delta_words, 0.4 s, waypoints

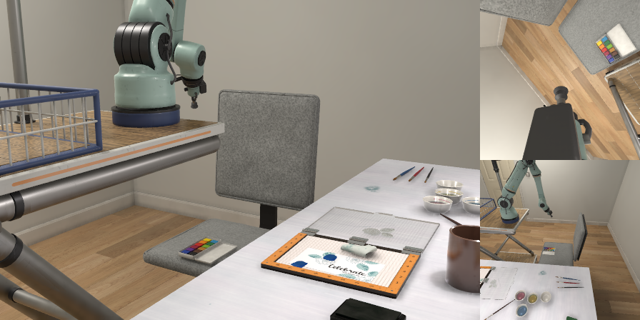R -153 240 1787, -1 86 51, 43 46 -78, 40. Camera 1193, 0 23 97, 100 0 0

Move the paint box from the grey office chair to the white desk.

R right 29 down 146 near 23 tipnear 4 ccw 19 tipright 12
